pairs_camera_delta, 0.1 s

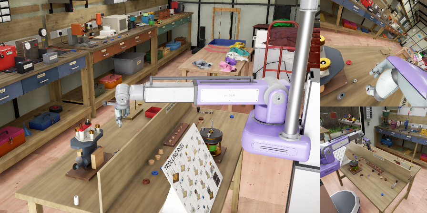R -206 84 1760, 1 93 36, -20 -35 91, 28, tips 15 26 122, 24 68 123, 6 69 123, -8 31 79, -18 32 70. Base. Camera 907, 0 -93 -36

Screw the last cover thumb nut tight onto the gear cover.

position x=-2 y=+10 z=+8 rotation rx=+0.0 ry=-9.5 rz=-3.5 grip=+1 thumb thumb_x=+0 thumb_y=-1 thumb_z=+0 index index_x=+0 index_y=+0 index_z=+0 middle middle_x=+0 middle_y=+0 middle_z=+0 ring ring_x=+0 ring_y=+0 ring_z=+0 little little_x=+0 little_y=+0 little_z=+0 | base forward=+0 left=+0 turn_left=+0.0
